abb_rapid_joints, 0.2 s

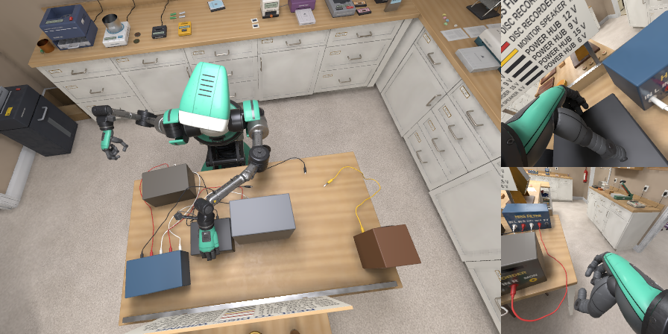R joints 145 136 -61 129 108 -102 40, 251 -462 154, 28 39 -88, 82 -57 1, 14, tips 17 26 107, 17 68 107, 6 43 74, -10 40 66, -21 39 60. L joints 123 3 -82 53 63 -74 52, 735 -50 116, 13 -6 -99, -99 1 -13, 80, tips 52 27 111, 21 -72 125, 4 -65 119, -12 -70 119, -25 -63 103. Torso joints 100. Base. Camera 850 172 1110, -43 -1 -90, 10 99 -5
T_ROB_R: MoveAbsJ [144.8,136.2,-60.7,128.6,108.2,-101.7,39.9], vmax, fine, tool0;
T_ROB_R: g_MoveTo 14.0;
T_ROB_R: Set_thumb [17.2,26.3,106.7];
T_ROB_R: Set_index [17.2,67.7,107.4];
T_ROB_R: Set_middle [5.8,43.0,73.8];
T_ROB_R: Set_ring [-9.8,39.9,65.9];
T_ROB_R: Set_little [-21.2,39.0,59.6];
T_ROB_L: MoveAbsJ [123.1,3.0,-82.0,53.1,63.3,-74.5,52.4], vmax, fine, tool0;
T_ROB_L: g_MoveTo 80.4;
T_ROB_L: Set_thumb [51.5,26.9,111.1];
T_ROB_L: Set_index [20.9,-72.4,125.4];
T_ROB_L: Set_middle [4.0,-64.5,119.1];
T_ROB_L: Set_ring [-12.2,-69.8,118.6];
T_ROB_L: Set_little [-24.8,-63.1,103.1];
Set_torso [99.9];
Set_base [0.0,0.0,0.0];

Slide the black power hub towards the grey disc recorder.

T_ROB_R: MoveAbsJ [144.7,136.0,-60.9,128.4,108.0,-101.6,39.9], vmax, fine, tool0;
T_ROB_R: g_MoveTo 13.8;
T_ROB_R: Set_index [16.9,68.1,107.4];
T_ROB_R: Set_middle [5.7,43.4,73.5];
T_ROB_R: Set_ring [-9.8,39.9,65.8];
T_ROB_R: Set_little [-20.9,38.9,59.7];
T_ROB_L: MoveAbsJ [122.5,2.7,-83.3,54.0,61.4,-73.5,54.5], vmax, fine, tool0;
T_ROB_L: g_MoveTo 86.4;
T_ROB_L: Set_thumb [55.5,29.9,108.1];
T_ROB_L: Set_index [20.9,-71.4,125.4];
T_ROB_L: Set_middle [5.0,-74.5,124.1];
T_ROB_L: Set_ring [-12.2,-74.8,121.7];
T_ROB_L: Set_little [-25.8,-67.1,106.0];
Set_base [-0.4,0.2,0.0];
